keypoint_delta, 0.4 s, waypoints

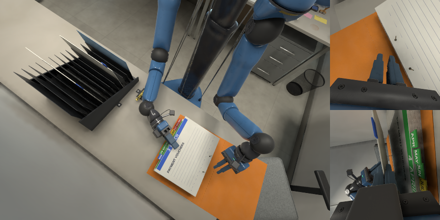R 123 689 102, 62 11 -77, -11 99 6, 6. L 318 679 3, -38 84 -37, -43 20 88, 13. Base. Camera 760, 10 92 37, 99 -11 0

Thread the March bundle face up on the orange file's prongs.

R501516500499510501500498501 L500500500 B500500500
